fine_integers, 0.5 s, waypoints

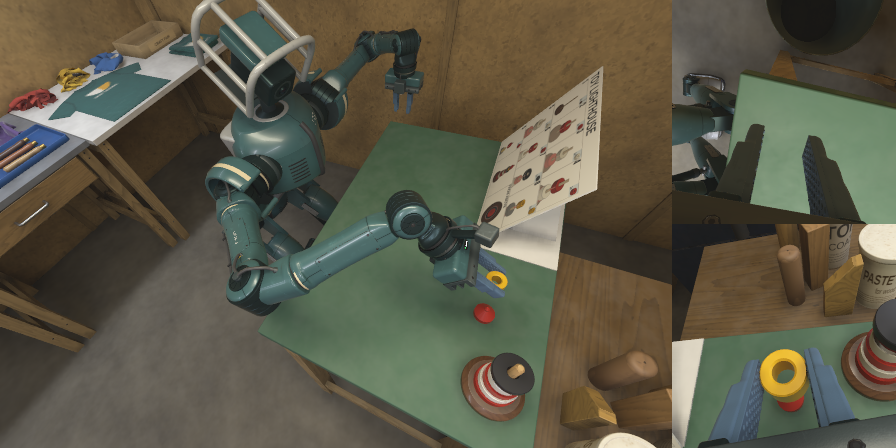R 658 -239 989, 76 10 -65, 13 -99 0, 33. L 279 351 882, -1 1 -100, 100 0 -1, 32. Base. Camera 582 -551 1506, -37 49 -79, 88 46 -13
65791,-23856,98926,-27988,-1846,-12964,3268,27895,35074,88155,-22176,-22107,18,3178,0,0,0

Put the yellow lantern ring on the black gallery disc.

71409,-34488,99963,-28488,-21,-13258,2694,27899,35072,88162,-22175,-22107,18,3178,-18,-4,0
